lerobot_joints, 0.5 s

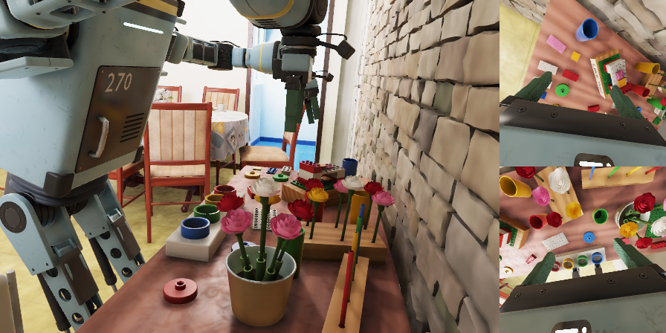R joints 121 22 -99 93 -78 86 -110, 487 -71 288, 0 0 -100, 0 -100 0, 110. L joints 86 77 -67 90 94 -73 24, 504 490 227, 28 -21 -94, 18 -95 27, 110. Torso joints 467. Base. Camera 549 -764 381, -20 94 -26, 98 22 4
{"right_j1.pos": 121.5, "right_j2.pos": 22.0, "right_j3.pos": -98.7, "right_j4.pos": 93.1, "right_j5.pos": -78.2, "right_j6.pos": 85.7, "right_j7.pos": -110.2, "right_grip.pos": 100, "left_j1.pos": 86.1, "left_j2.pos": 76.8, "left_j3.pos": -66.8, "left_j4.pos": 90.2, "left_j5.pos": 93.9, "left_j6.pos": -72.9, "left_j7.pos": 23.8, "left_grip.pos": 100, "t1.pos": 467.1, "forward.pos": 0.0, "left.pos": 0.0, "turn_left.pos": 0.0}

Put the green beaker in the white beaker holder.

{"right_j1.pos": 121.4, "right_j2.pos": 22.0, "right_j3.pos": -98.7, "right_j4.pos": 93.0, "right_j5.pos": -78.2, "right_j6.pos": 85.7, "right_j7.pos": -110.3, "right_grip.pos": 100, "left_j1.pos": 101.7, "left_j2.pos": 69.0, "left_j3.pos": -82.9, "left_j4.pos": 87.0, "left_j5.pos": 91.6, "left_j6.pos": -73.4, "left_j7.pos": 22.8, "left_grip.pos": 100, "t1.pos": 468.1, "forward.pos": 0.0, "left.pos": 0.0, "turn_left.pos": 0.0}
